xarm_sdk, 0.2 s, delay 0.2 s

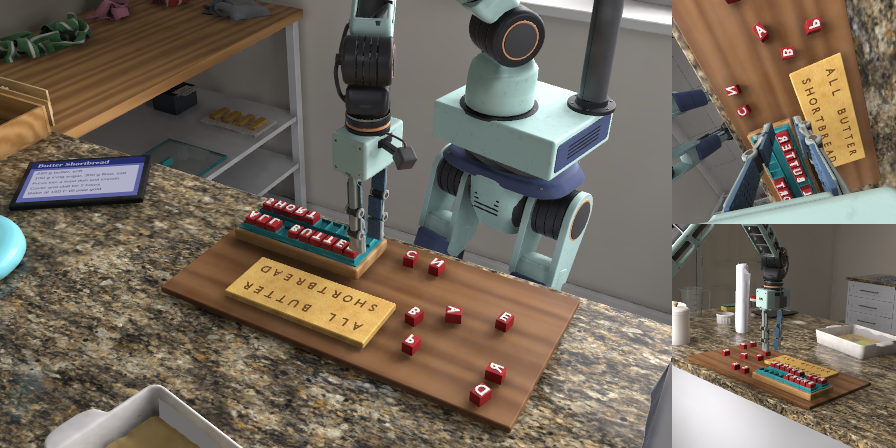R 496 79 106, 0 -1 -100, 99 11 0, 34. Base. Camera 1244 753 785, -59 -59 -55, -70 72 -2
arm.set_servo_cartesian([496.3, 78.9, 105.7, -179.8, 0.5, 96.3])
arm.set_gripper_position(212)
base.move(0.0, 0.0, 0.0)

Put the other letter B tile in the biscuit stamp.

arm.set_servo_cartesian([517.6, 181.2, 70.3, -180.1, 0.4, 91.6])
base.move(-0.2, 0.0, 0.0)
